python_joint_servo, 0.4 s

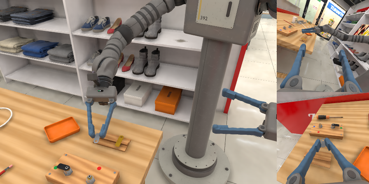R joints 58 23 -61 67 -130 36 -11, 798 -51 66, 69 53 -50, 60 -80 -1, 15. L joints 29 57 -36 86 -51 73 -94, 543 234 145, 21 -98 -7, -92 -22 32, 124. Camera 1078 357 538, -64 -54 -55, -64 77 -1
right.servo_j([1.006, 0.397, -1.065, 1.167, -2.272, 0.626, -0.192])
right.gripper.move(0.015)
left.servo_j([0.503, 0.996, -0.625, 1.510, -0.894, 1.282, -1.640])
left.gripper.move(0.124)

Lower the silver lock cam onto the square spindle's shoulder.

right.servo_j([1.033, 0.204, -1.025, 1.029, -2.730, 0.690, 0.188])
right.gripper.move(0.008)
